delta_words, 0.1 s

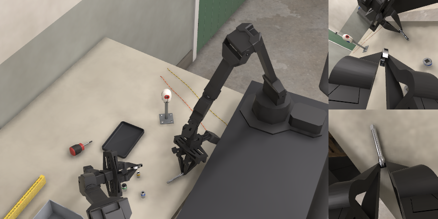R 70 1515 1170, -16 93 -33, -53 20 82, 11. L -102 1432 1123, 69 38 61, 11 78 -61, 7. Camera 2268, 0 72 70, 100 0 0

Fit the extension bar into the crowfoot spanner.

R right 2 up 2 tipright 1 close 5 L right 1 up 1 away 1 tipaway 0 close 5
